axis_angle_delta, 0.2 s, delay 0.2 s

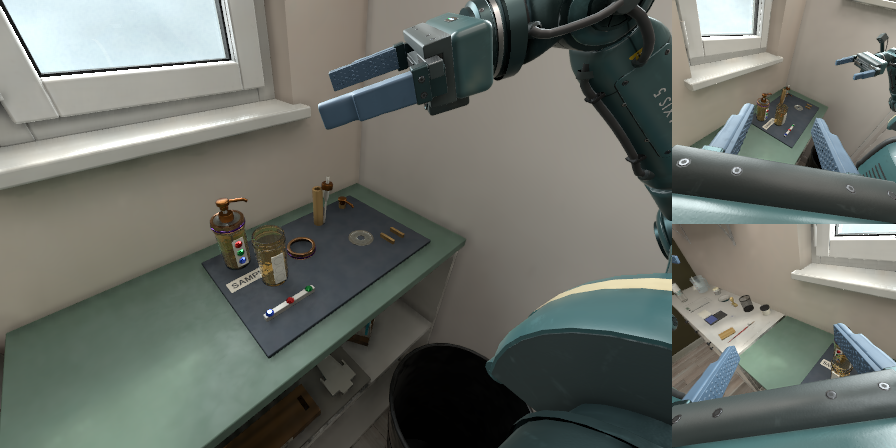R 361 -203 439, 54 77 -33, 83 -56 5, 110. L 295 269 474, 60 -78 -19, -79 -61 -1, 68. Base. Head -31 36. Camera 104 -45 501, 70 -42 -59, -51 -86 0

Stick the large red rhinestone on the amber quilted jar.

right position: 4.1 0.9 -4.4; rotation: -0.82 -0.42 0.39 26.5
left position: 3.0 -6.9 -4.0; rotation: 0.61 0.25 -0.75 5.0; gripper: 4.8
base: 0.0 0.0 0.0
